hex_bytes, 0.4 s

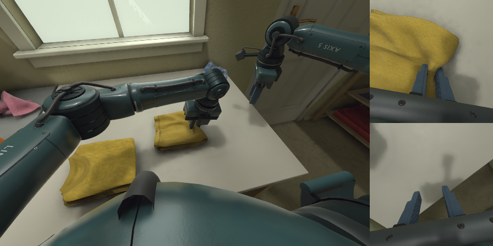R 250 325 418, 0 100 -1, 28 1 96, 40. L 37 409 350, -18 97 16, 97 15 18, 16. Base. Head -14 49. Camera 1227, 0 75 66, 100 0 0

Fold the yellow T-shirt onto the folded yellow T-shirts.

800800800800800800A2E8047FB7FA8068097FEF49800800800800800
